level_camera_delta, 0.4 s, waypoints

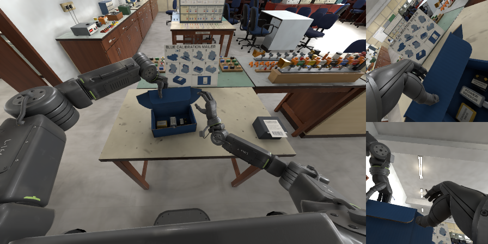R 73 382 460, -59 7 80, 20 -95 22, 48, tips 12 9 104, 18 69 105, 3 69 106, -10 70 102, -23 72 92. L -101 385 522, 0 100 -1, -29 -1 -96, 49, tips 13 -8 105, 18 -70 105, 3 -70 105, -11 -70 102, -23 -72 92. Base. Head -4 50. Camera 591, 0 77 64, 100 0 0

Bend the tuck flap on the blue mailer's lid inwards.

R550496527454485530499t500500500i500500500m500500500l500499500 L504513515501527499493t502493499i500500500m500500500r500500500l500501500 B500500500
